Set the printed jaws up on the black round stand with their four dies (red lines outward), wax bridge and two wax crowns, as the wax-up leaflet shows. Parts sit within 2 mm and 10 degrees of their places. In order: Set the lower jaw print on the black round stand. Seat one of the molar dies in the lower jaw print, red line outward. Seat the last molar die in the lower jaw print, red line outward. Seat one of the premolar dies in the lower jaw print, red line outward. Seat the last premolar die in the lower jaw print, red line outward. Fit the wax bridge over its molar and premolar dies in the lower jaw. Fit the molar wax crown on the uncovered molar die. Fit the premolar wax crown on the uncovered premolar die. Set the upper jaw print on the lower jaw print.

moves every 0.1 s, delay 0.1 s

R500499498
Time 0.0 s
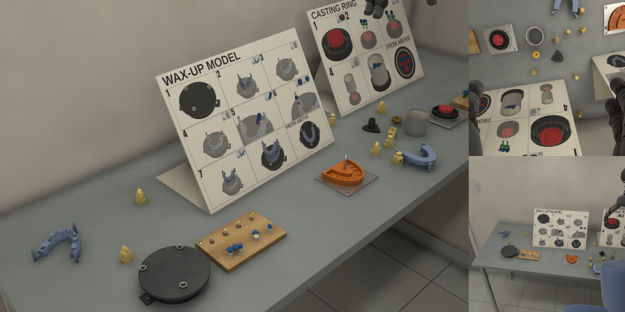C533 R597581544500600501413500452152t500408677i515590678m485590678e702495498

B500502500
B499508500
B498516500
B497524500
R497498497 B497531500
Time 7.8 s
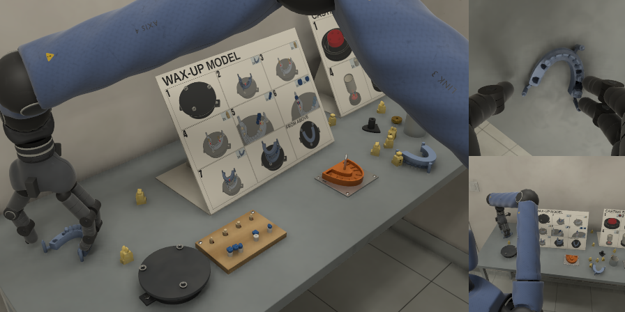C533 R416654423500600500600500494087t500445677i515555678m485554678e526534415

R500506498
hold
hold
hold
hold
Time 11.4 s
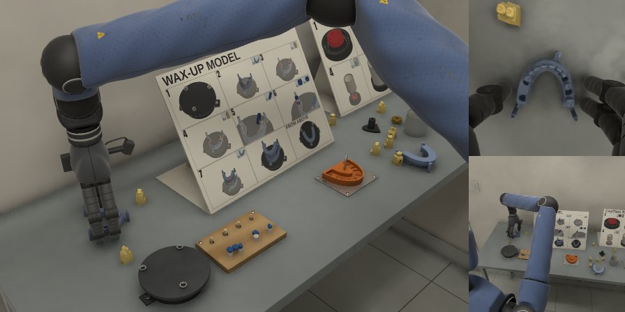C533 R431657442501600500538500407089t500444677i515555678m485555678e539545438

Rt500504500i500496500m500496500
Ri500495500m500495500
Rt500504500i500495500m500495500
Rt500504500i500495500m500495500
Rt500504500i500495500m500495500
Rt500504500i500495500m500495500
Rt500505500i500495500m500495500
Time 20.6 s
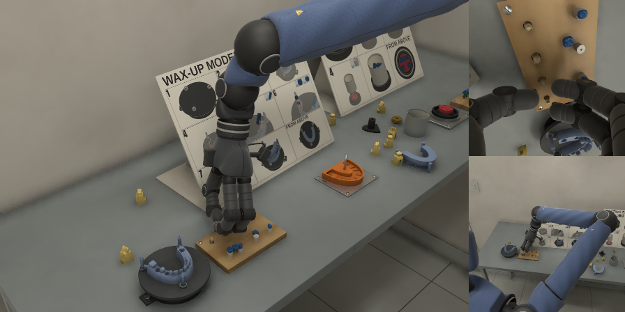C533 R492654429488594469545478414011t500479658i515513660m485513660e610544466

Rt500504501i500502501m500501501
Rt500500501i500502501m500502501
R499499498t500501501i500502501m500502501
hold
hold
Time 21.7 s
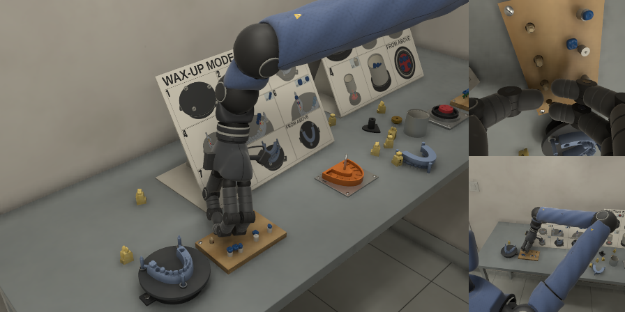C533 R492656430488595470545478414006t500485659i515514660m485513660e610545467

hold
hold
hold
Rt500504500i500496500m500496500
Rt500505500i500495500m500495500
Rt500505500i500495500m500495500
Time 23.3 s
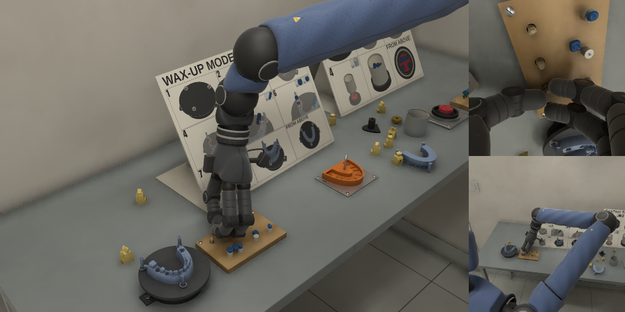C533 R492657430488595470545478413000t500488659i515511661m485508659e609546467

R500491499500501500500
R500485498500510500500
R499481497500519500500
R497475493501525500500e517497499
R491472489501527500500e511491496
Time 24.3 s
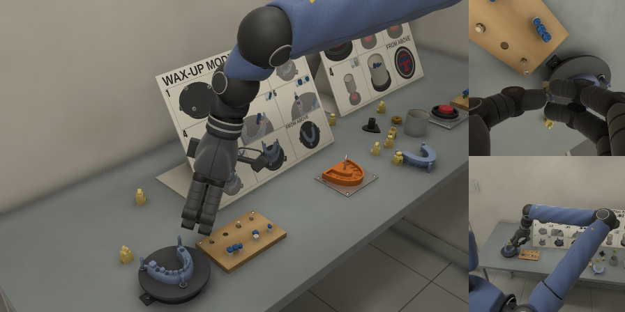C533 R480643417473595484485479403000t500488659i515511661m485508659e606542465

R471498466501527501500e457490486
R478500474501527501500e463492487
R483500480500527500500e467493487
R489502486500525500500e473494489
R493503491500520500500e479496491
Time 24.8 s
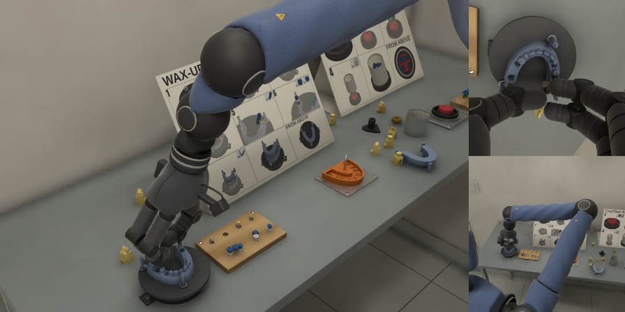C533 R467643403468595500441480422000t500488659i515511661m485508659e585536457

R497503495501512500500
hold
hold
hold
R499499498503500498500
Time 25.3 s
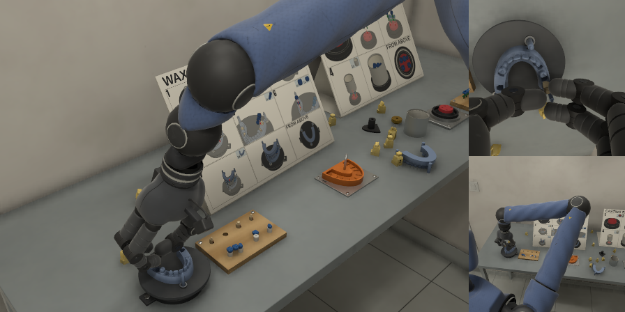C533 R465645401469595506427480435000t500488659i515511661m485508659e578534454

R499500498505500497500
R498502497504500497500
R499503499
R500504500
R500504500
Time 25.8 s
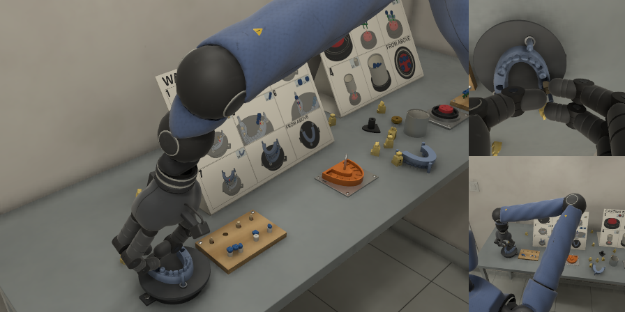C533 R464646400472595511426486434000t500488659i515511661m485508659e574532450

R500505499
R499505498
R499504498
R500503499
R500502499
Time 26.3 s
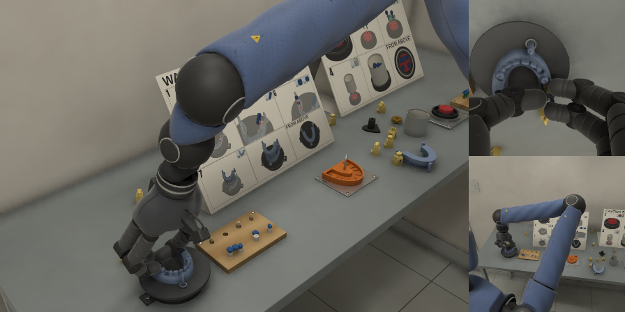C533 R465648400472595511426486434000t500488659i515511661m485508659e573534451

hold
hold
hold
Rt500501499i500498499
Rt500501500i500499500
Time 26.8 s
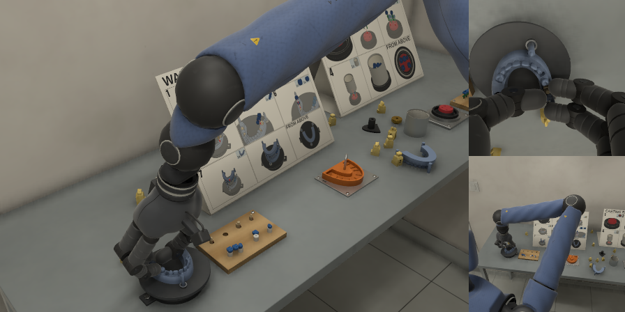C533 R465649401472595511426486434000t500488659i515511661m485508659e573534451

Rt500498500i500502500m500502500
Rt500497500i500503500m500503500
Rt500496500i500504500m500505500
Rt500498500i500502500
Rm500503501
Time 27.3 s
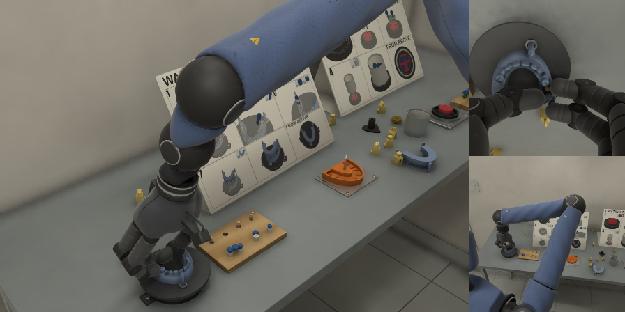C533 R465649400472595511426486434003t500486659i515513661m485510659e573534451

Ri500500499
hold
R500498499m500501500
R500496499t500500499
R500494498
R500490499500498500500
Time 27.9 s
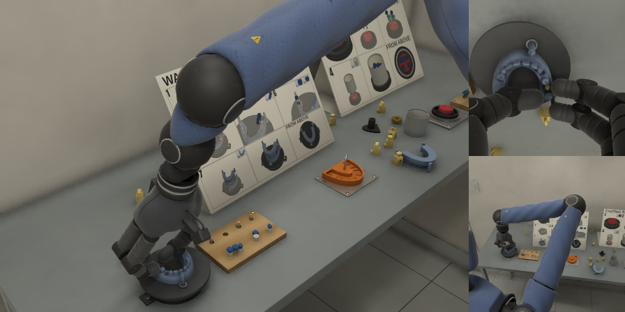C533 R465648401472595511426486434007t500485659i515514660m485514660e573534451

R501486501500494500500
R507485507500487501500e526499509
R515488515499479501500e541505517
R524491525498475501500e555512524
R532496532497473500500e562518526
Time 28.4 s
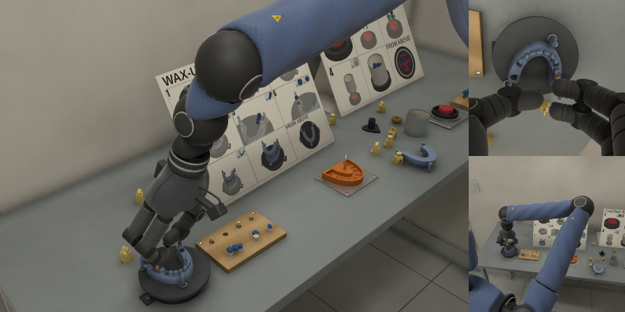C533 R468643404470595505439485422007t500485658i515514660m485514660e583533454

R537498537497473500500e564520523
R538499538498473500500e562519519
R537500538498474500500e555516513
R536500537498474500500e548514509
R533506534498474499500e535512506
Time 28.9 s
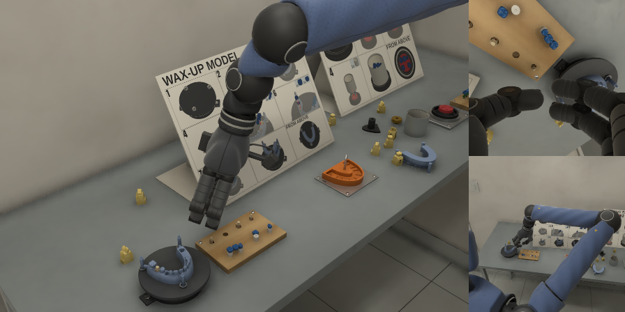C533 R488642425472595485487481403007t500485658i515514660m485514660e614541465

R526515527498473499500e519511505
R516521518498473498500e501508504
R507520509499474498500e486504503
R501517503499477498500e479500501
R500513500499482499500
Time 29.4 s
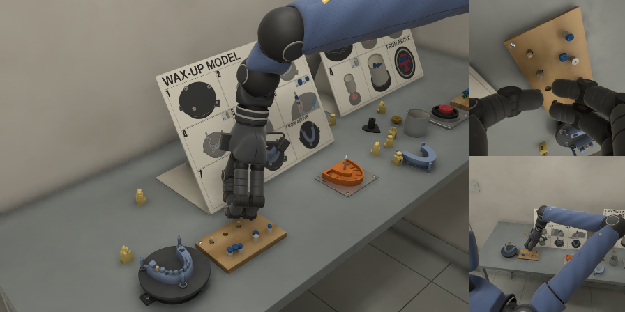C533 R498651435484594471533477408007t500485658i515514660m485514660e622546467

R500507499500489499500
R500502499
R499499499501499500500
hold
R500499499500500500500
R500501499
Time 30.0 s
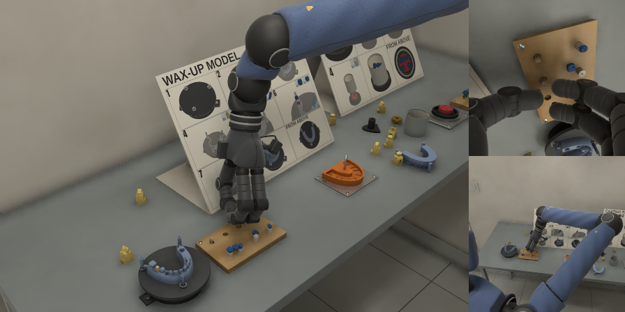C533 R498654436489594468545476414007t500485658i515514660m485514660e616545467

R500505498501500500500
R499508498
R499508498
R499505499
R500502499
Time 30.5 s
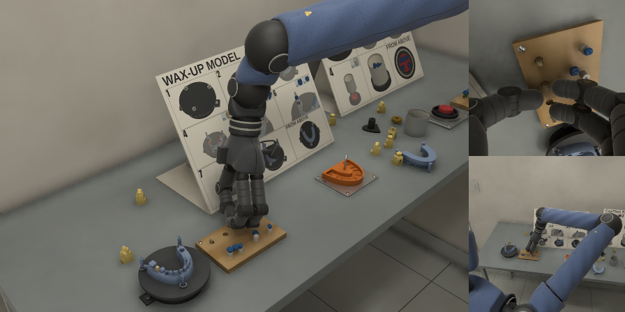C533 R498657435489594469545477414007t500485658i515514660m485514660e616546468

hold
hold
hold
Rt500505500i500495500m500495500
hold
Ri500495500m500495500
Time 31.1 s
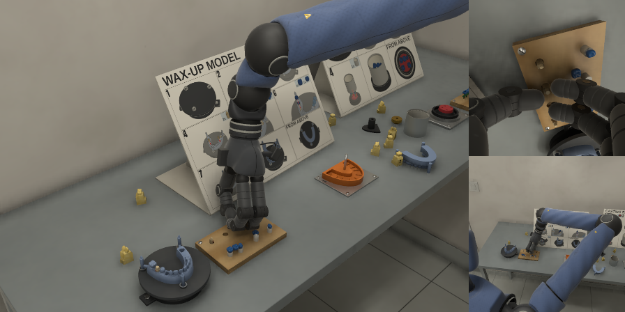C533 R498658436489594469545477414003t500487658i515512660m485512660e616547468

Rt500499500i500499500m500499500
Rt500500499i500499498
hold
Rt500502499i500498499m500500499
hold
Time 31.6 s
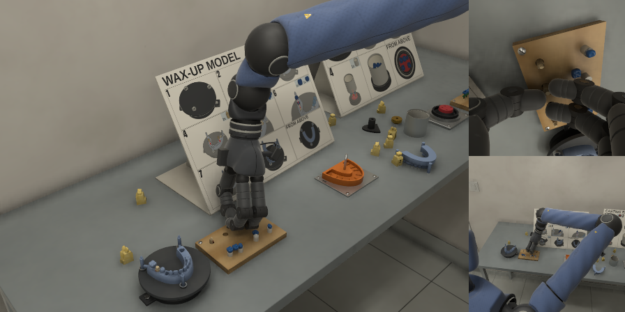C533 R498657436489594469545477414000t500487658i515511660m485509660e616547468

Ri500498500
R500497499t500501500
R500493499
R499487498500494501500
R498483498501484501500
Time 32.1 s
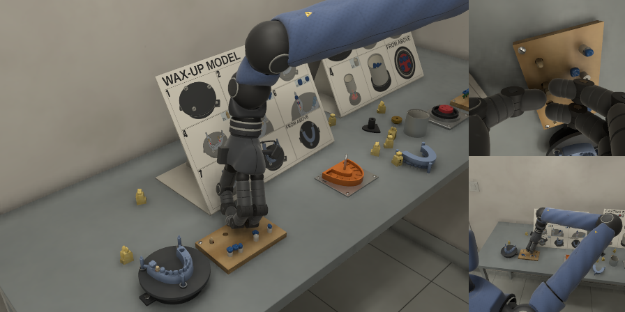C533 R498656436489594469545477414000t500488659i515511661m485509659e616546468

R496478496501477501500e480475486
R493474493501474501500e475469481
R489475489501473501500
R485482482501472502500
R481489478500473502500
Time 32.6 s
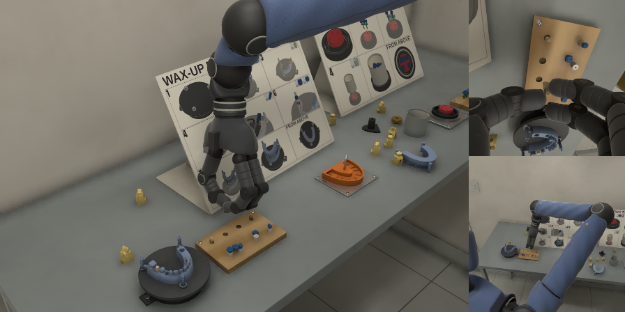C533 R495645432500595468578480441000t500488659i515511661m485509659e606534460

R479495476500473502500
R477498475500473502500
R477499474500473502500e455483475
R478499474500473502500
R478498474500473502500
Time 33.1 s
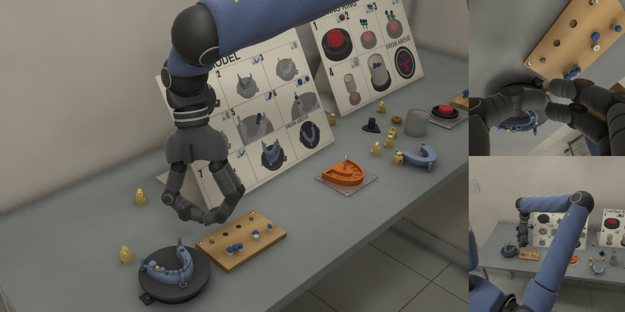C533 R484643420512595471597483485000t500488659i515511661m485509659e585524448

R480500476500473502500
R482500480499474502500
R486501484499475502500
R491503489499478502500
R495503493500484501500
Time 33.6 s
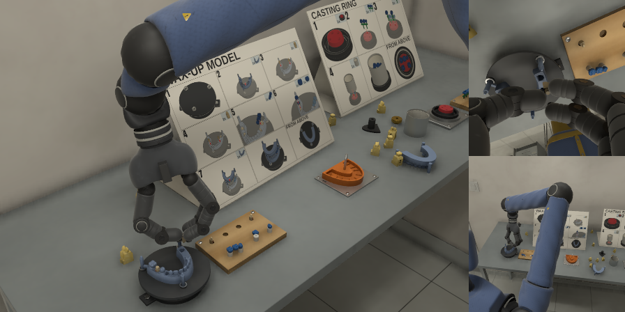C533 R476644410522595478594486532000t500488659i515511661m485509659e566516433

R498501497500492501500
hold
hold
hold
R501500499501501500500
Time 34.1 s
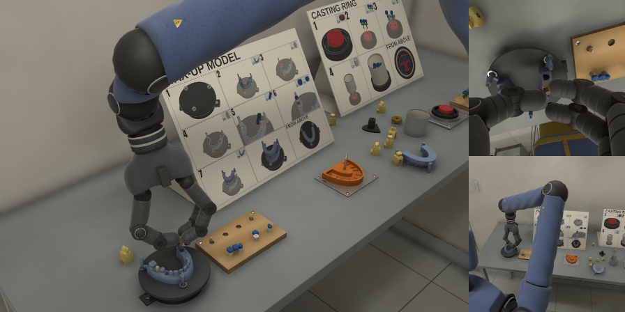C533 R475645409523595480590487542000t500488659i515511661m485509659e562514428

R501501499502500500500
R501502499502500500500
R500504499
R500505499
R500505499
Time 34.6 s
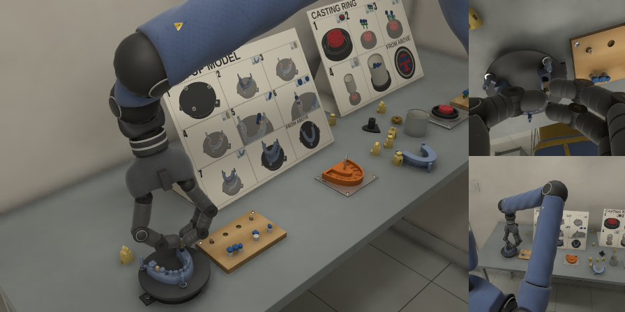C533 R476646409523596482590486541000t500488659i515511661m485509659e562514428

R500505498
R500505498
R500505499
R499505499
hold
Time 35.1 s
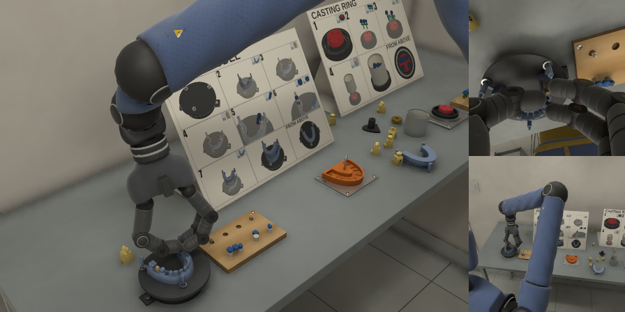C533 R476649409523596482590486541000t500488659i515511661m485509659e561516429

hold
hold
Ri500499500
hold
R500499499t500499500i500501500m500501500
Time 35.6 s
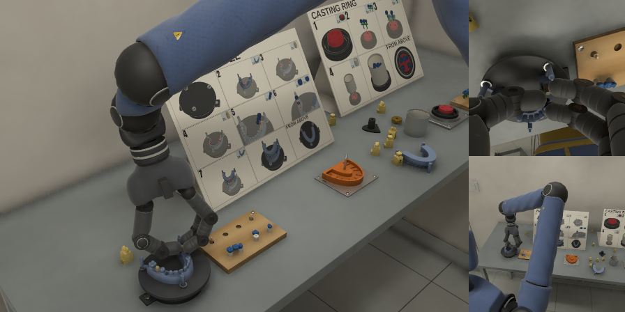C533 R476650409523596482590486541000t500488659i515511661m485509659e560517430

Rt500497500i500502500m500502500
Ri500503500m500503500
hold
Rm500503501
Ri500500499
Ri500500499
R500496499
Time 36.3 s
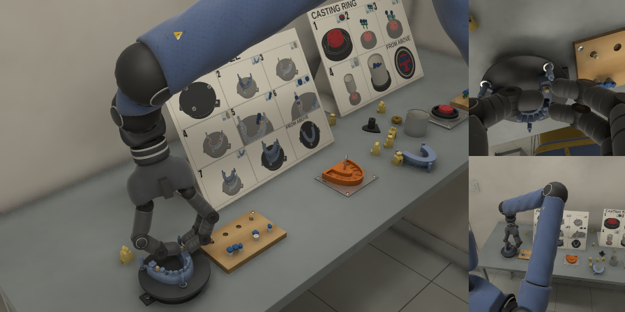C533 R476650409523596482590486541006t500485659i515514661m485513660e560517430

R500492499
R500487499501504500500
R500485500501510499500e508497502
R503486504501518499500
R506488507501524498500
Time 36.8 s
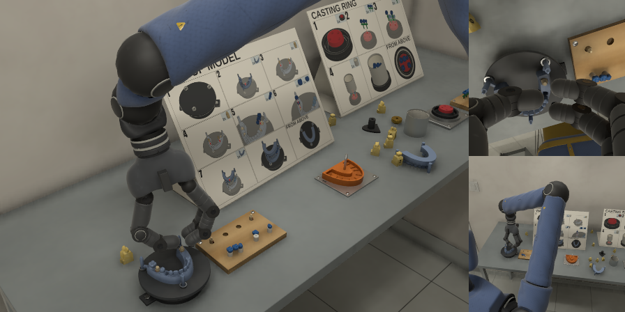C533 R476646410522596481593486535006t500485659i515514660m485513660e563515430

R508491511500526498500
R509495512500527498500
R509497513500527498500
R509499512500527497500
R509500512500527497500
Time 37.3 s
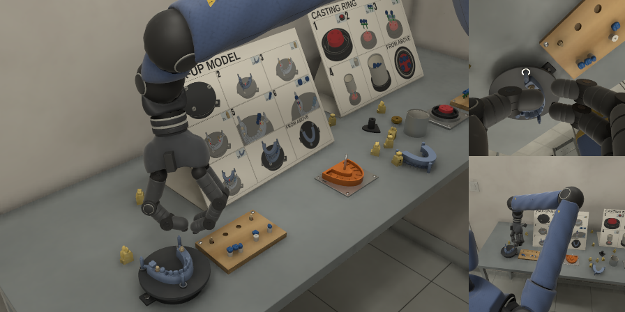C533 R479642415515595474598483495006t500485659i515514660m485513660e576522443

R509502512500527498500e527519523
R509505511500526498500
R508508510500526498500
R506511508499527498500
R505513505499527498500
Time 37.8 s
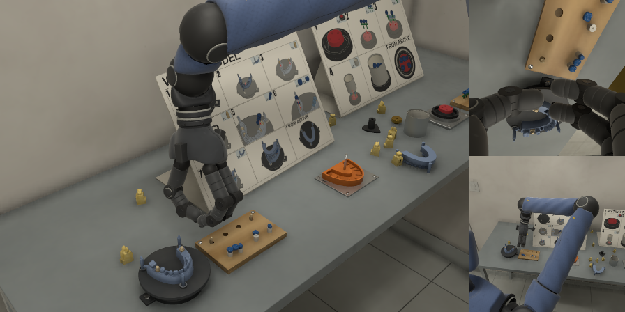C533 R484644422504595469581479445006t500485659i515514660m485513660e590532455

R504515503499527498500
R502515501499526499500e520526518
R501514500499522499500
R500510499499516499500
R500506498
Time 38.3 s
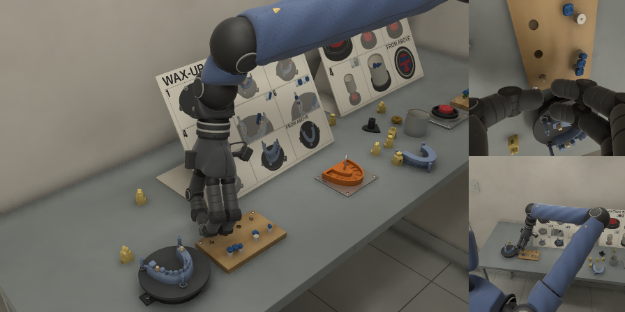C533 R485651424492594468550476417006t500485659i515514660m485513660e601545466

R500501498500503500500
hold
R500499499
hold
R499503499
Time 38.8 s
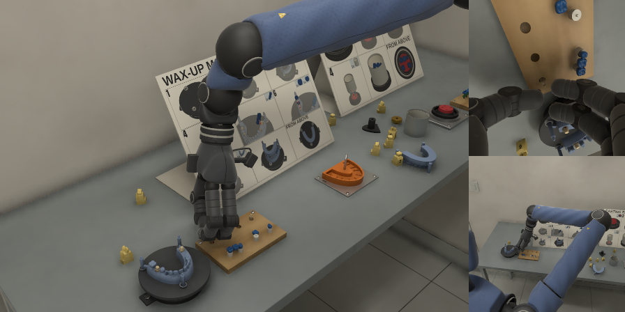C533 R486654424489594468541475412006t500485659i515514660m485513660e603547467

R499506499
R500508498501500500500
R500507499
R500504499
hold
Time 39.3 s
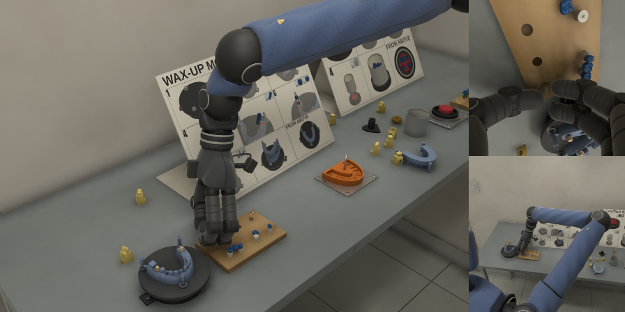C533 R485657424489594469541476412006t500485659i515514660m485513660e602549468

R500499498
hold
hold
hold
Rt500505500i500495500m500495500
hold
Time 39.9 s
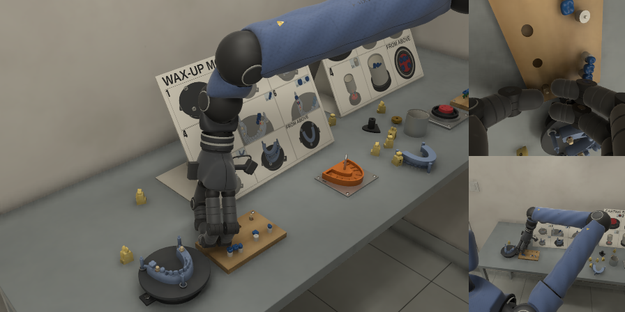C533 R485657424489594469541476412006t500485659i515514660m485513660e602549468

Rt500505500i500495500m500495500
Rt500500499i500500499m500500499
Ri500499499
Rm500501500
Rt500502499i500498499m500499500
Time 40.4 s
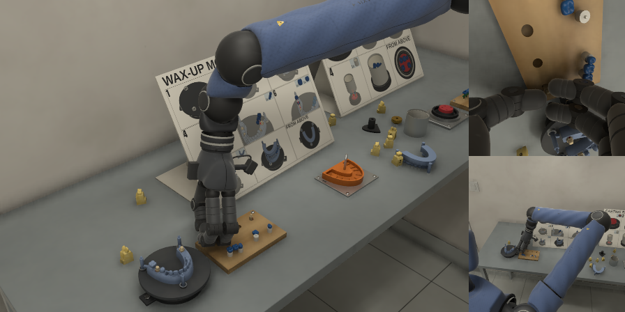C533 R485657424489594469541476412000t500488658i515511660m485510659e602549468

Rt500502500
hold
R500497499
R500493499
R500488498500504500500
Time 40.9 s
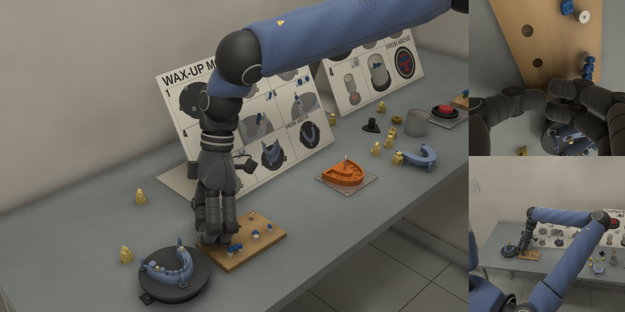C533 R486657424489594469541476412000t500488659i515511660m485509659e602549468

R499483498499514500500
R498478495499522500500e519500502
R495472490499525500500
R487472480499525500500
R478483466499525500500
